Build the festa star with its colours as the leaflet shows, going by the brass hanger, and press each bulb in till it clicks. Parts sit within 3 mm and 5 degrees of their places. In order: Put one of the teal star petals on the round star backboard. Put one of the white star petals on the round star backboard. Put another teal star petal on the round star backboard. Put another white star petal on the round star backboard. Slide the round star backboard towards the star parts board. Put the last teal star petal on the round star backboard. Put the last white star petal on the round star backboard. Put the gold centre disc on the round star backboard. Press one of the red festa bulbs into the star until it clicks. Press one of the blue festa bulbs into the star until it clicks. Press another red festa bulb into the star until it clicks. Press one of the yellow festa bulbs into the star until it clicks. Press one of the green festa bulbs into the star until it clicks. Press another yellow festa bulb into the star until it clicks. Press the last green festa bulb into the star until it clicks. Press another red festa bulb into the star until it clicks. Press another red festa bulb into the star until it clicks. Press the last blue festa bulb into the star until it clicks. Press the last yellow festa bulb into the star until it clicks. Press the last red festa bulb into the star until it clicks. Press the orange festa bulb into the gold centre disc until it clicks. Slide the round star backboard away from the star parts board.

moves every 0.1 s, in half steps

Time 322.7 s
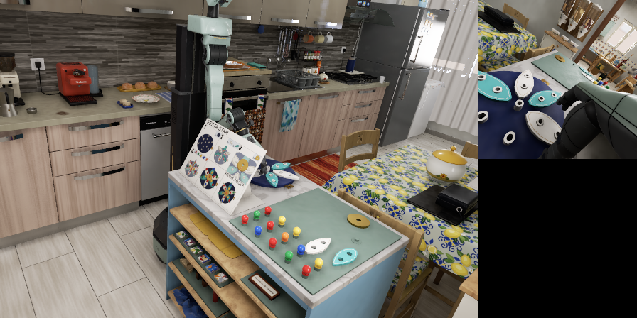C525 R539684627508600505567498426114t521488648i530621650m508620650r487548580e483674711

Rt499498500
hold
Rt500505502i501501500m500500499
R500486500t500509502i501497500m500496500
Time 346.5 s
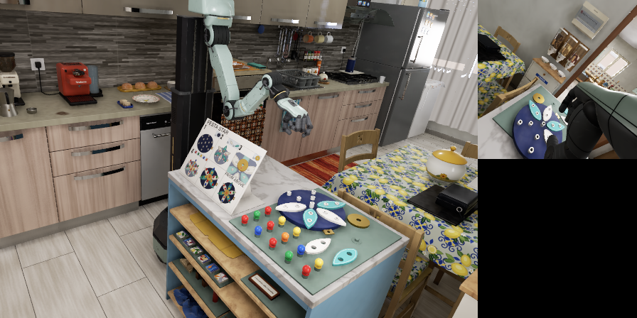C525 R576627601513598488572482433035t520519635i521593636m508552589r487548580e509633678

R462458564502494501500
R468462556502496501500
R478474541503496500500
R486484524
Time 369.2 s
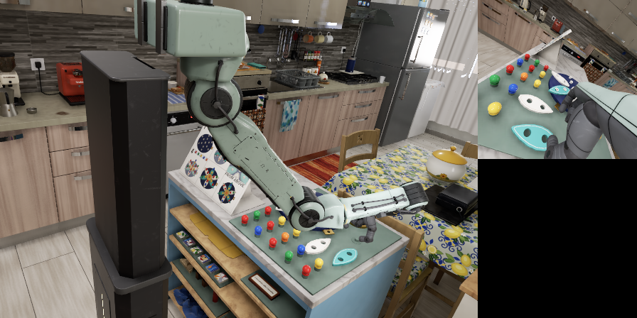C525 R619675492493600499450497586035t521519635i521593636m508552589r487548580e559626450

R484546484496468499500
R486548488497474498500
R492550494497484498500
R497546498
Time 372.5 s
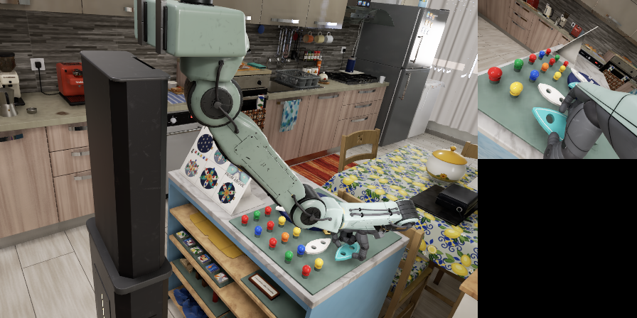C525 R616690489495600496436500577029t521523631i522589631m508553582r487550573e559625451

R508448524499508502500t501506498m500501497r500500498
R515448546499518502500t501507498i501494498r500500498
R518462570500526500500i501493498m500500498r500501498
R520478588500532500500t500508498m500500498r500501498
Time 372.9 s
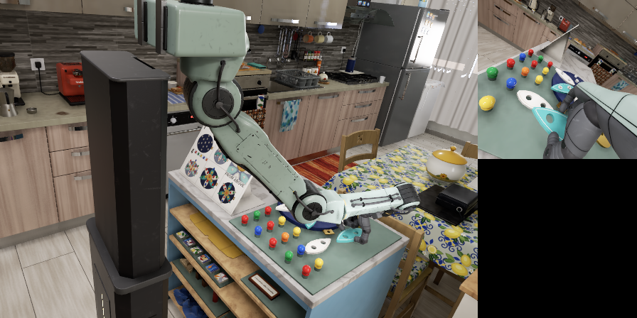C525 R619680501494600496449501586030t522523631i522589631m508553579r487551570e560623455

R517488593502536501500
R512496594502536501500t500509498i501492498m500500498r500501498
R505500590501536498500
R499500588501538498500
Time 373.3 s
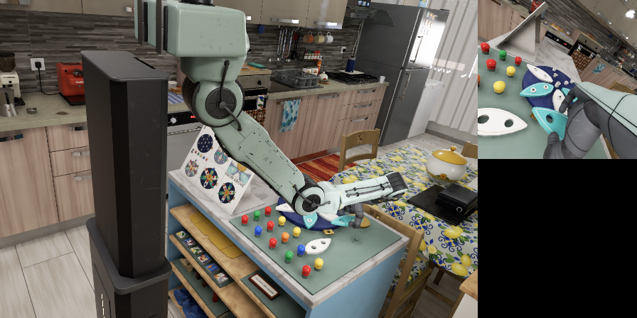C525 R622679522492600497475501597029t522523631i522589631m508553577r487552568e560621462

R491500585501538498500
R487500585502536497500
R482502582502536497500
R474502579501538498500
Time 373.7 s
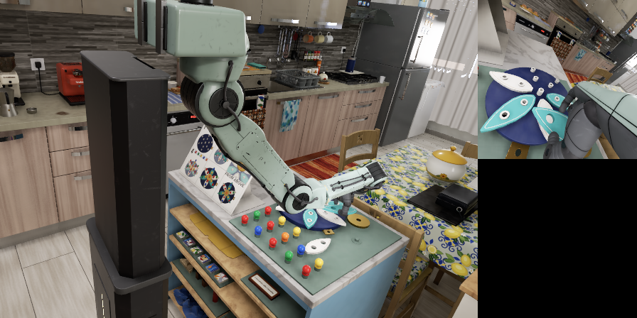C525 R618679540492600500503501600029t522523631i522589631m508553577r487552568e553625468

R466502576501538498500
R460500574501536498500
R454500573501536498500
R449502569501536498500
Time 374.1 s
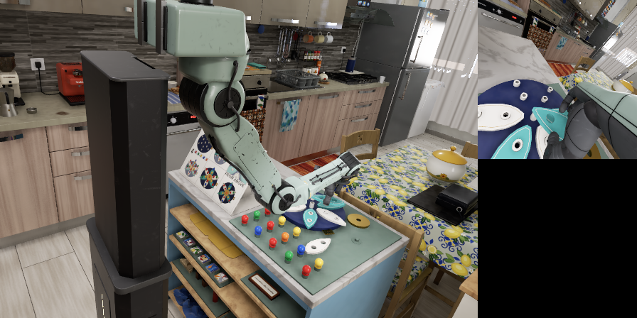C525 R609679557493600502531501595029t522523631i522589631m508553577r487552568e542630473

R442502565501536498500
R435500565501536498500
R429500563501536498500
R427502559501536498500
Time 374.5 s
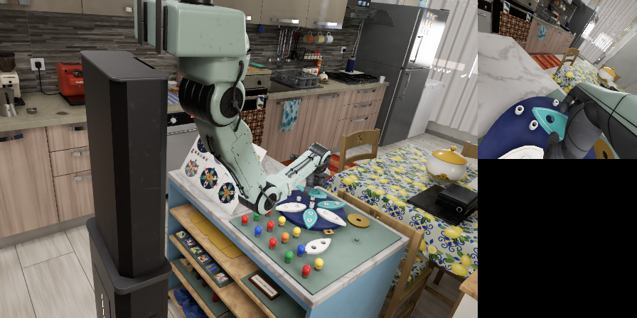C525 R594679571494600504556500583029t522523631i522589631m508553577r487552568e530635477

R429508551500532500500
R437512544500528500500
R456526526500518500500
R477536513500508500500
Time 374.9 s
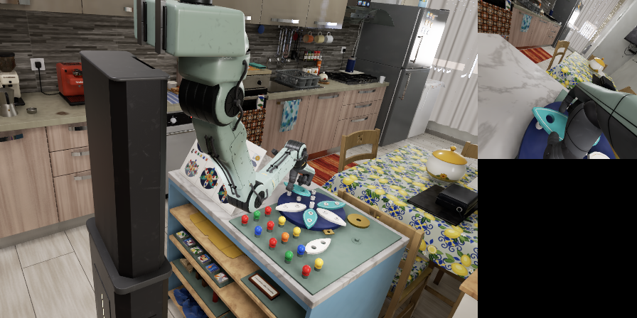C525 R583684579495600505570500571029t522523631i522589631m508553577r487552568e521637480

R492532504
R500522500
R500510500
R500504500
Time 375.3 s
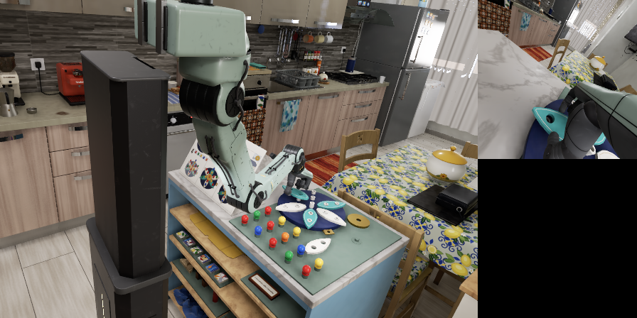C525 R582688580495600505570500571029t522523631i522589631m508553577r487552568e521637480

hold
hold
R498502499499504502500
R497506501499506504500
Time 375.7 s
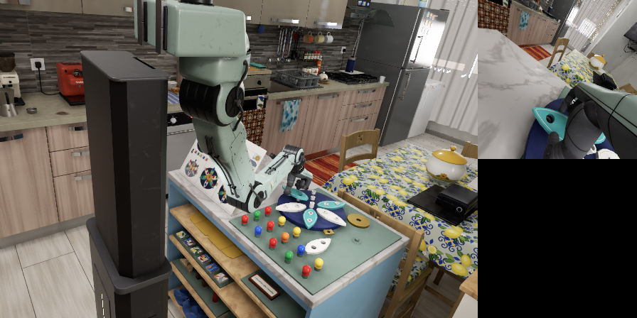C525 R582689580494600505572501570029t522523631i522589631m508553577r487552568e520637480

R497506501
R500506500
R500508500
R500508500
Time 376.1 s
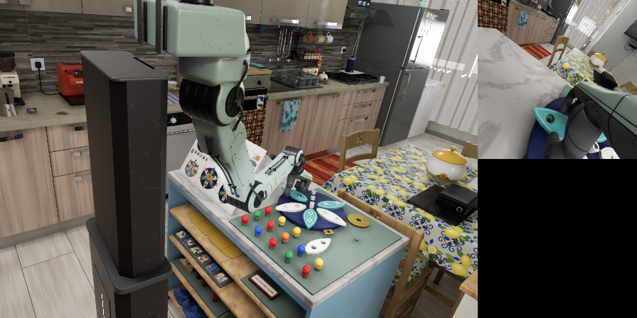C525 R582690580493600505572502569029t522523631i522589631m508553577r487552568e521637481

hold
hold
hold
R500504500
R500510500
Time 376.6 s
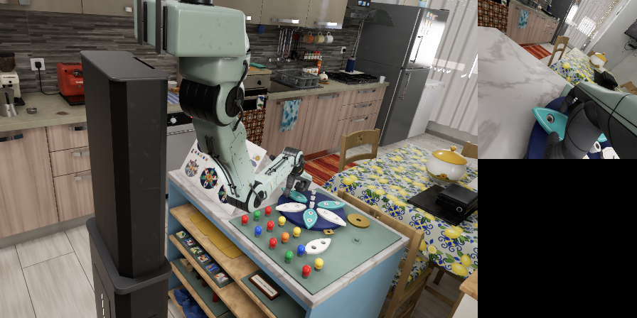C525 R582691580493600505572502569029t522523631i522589631m508553577r487552568e521637481

R500510500
R500508500
hold
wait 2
R500498500t500505499i500496499
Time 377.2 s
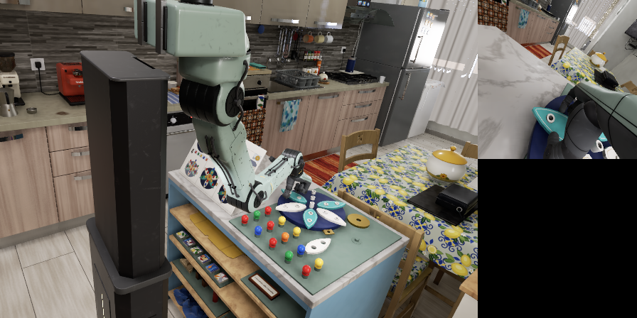C525 R582693580493600505572502569029t522523631i522589631m508553577r487552568e521637481

R500494500t500501500i500499500
R500492500t500499501i500501501
R500494500t499499502i500501502
R500490500t499498503i499502503
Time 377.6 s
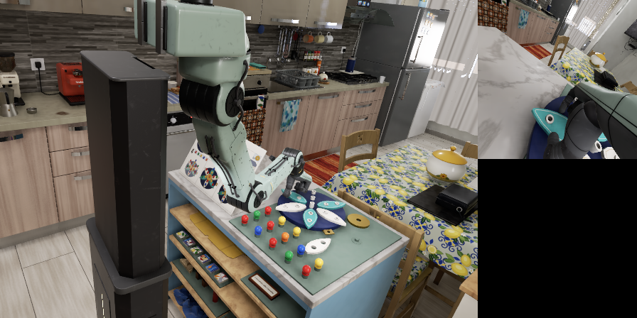C525 R582692580493600505572502569031t521522632i522590632m508553577r487552568e521637481

R501484498t499498503i499502504m500499506r500498505
R502472497500502500500t498498502i499502503m500498508r500499506
R504462493500504500500m500499509r500499506
R512462482502512501500t500499500i500501500m500500507r500499506
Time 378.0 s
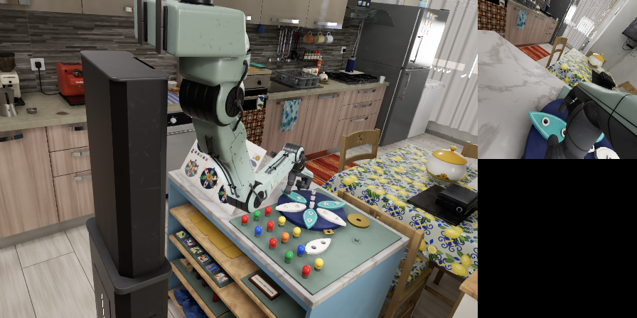C525 R582686579493600505573501568033t519520635i521593636m508552585r487551574e521637480

R524468468502522504500r500498505
R533476455502530504500r500498504
R534484448503536502500r500499502
R531492446503536502500
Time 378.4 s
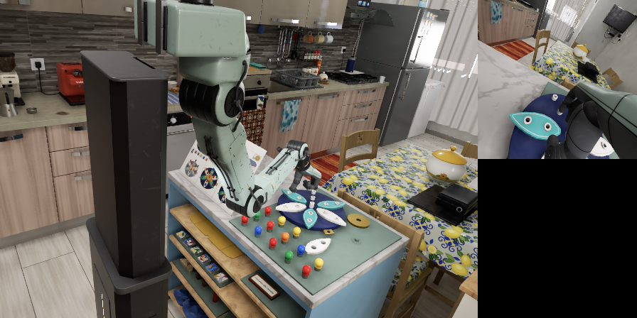C525 R589680570493599510586502550034t520519635i521593636m508552589r487548579e520639476

R531494443503536502500m500500501
R528498444504536501500
R525500445504538501500
R523502443503538499500
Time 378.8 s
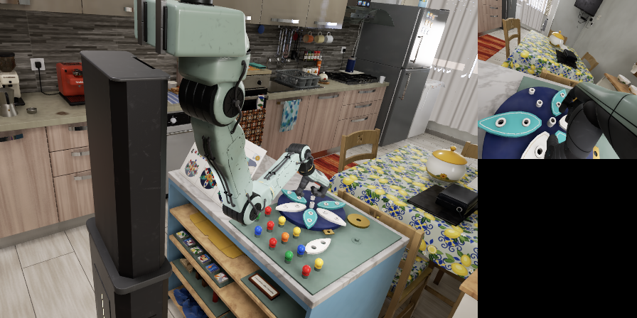C525 R595679558495599516597501524034t520519635i521593636m508552590r487548579e518642471

R521500444503536499500
R516502443504536501500
R515502442504536501500
R511502440503536499500
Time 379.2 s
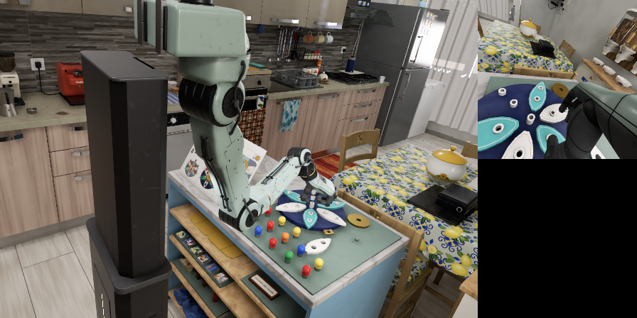C525 R599679545500598520600501496034t520519635i521593636m508552590r487548579e516644466

R510500442504536498500
R506500441504538498500
R504500440503538499500
R501502441501536498500
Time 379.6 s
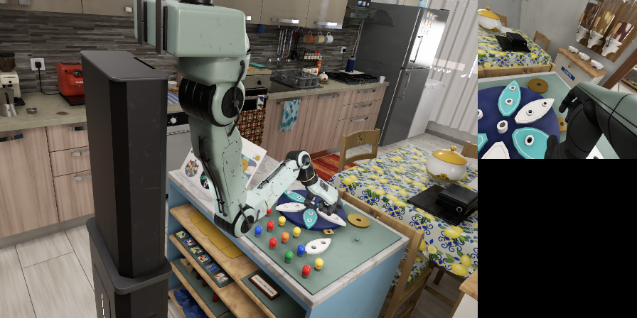C525 R601679532507597523594501467034t520519635i521593636m508552590r487548579e513646461

R498502441502536497500
R495504439504536498500
R493504438504536498500
R491508438502538497500
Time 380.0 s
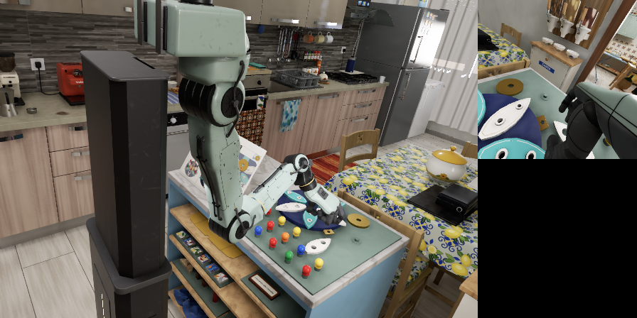C525 R601679518516596523582501442034t520519635i521593636m508552590r487548579e510648456

R487514441502536497500
R486526445501532498500
R488536453499528497500
R491544470499518497500
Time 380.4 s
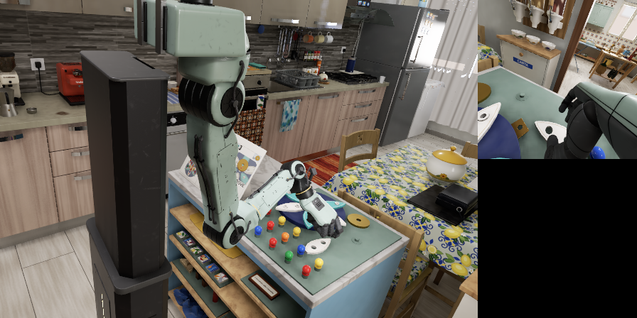C525 R598685506524595520564500424034t520519635i521593636m508552590r487548579e506649452

R496548488500508500500
R499536497
R500524500
R500512500
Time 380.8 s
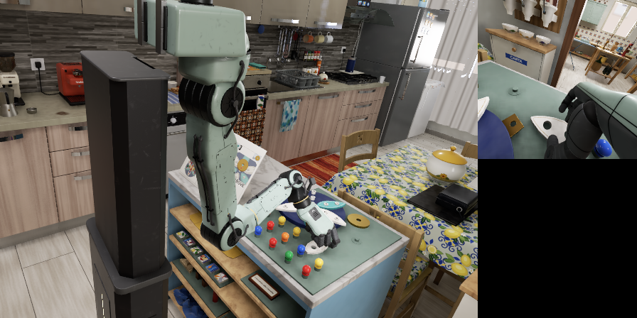C525 R598693504524595519562500421034t520519635i521593636m508552590r487548579e505650451

hold
R499500502
hold
R500500500
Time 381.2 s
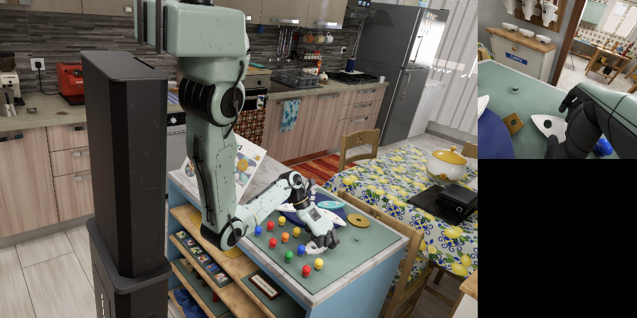C525 R598693504524595519562500421034t520519635i521593636m508552590r487548579e505650451

hold
R500504500
R497512501
R497518501
R497520501
